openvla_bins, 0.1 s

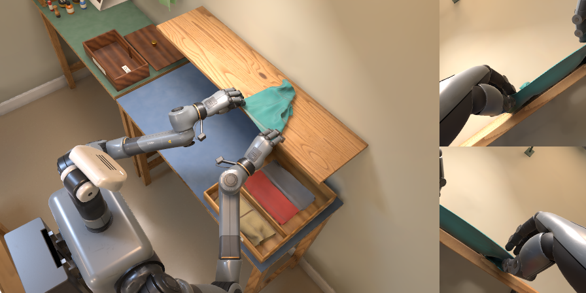R 180 -27 1284, 64 -27 72, 34 -75 -57, 15, tips 17 31 123, 25 61 125, 6 63 125, -14 61 121. L 64 -145 1378, 67 4 74, -56 68 47, 0, tips 17 -61 118, 26 -70 124, 6 -70 124, -14 -66 121. Base. Camera 2259, 5 -57 -82

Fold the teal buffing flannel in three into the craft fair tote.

128 130 128 128 128 128 44 128 128 128 128 128 128 128 128 128 128 128 128 128 128 128 128 128 128 0 128 128 128 128 128 128 128 128 128 128 128 128 128 128 128
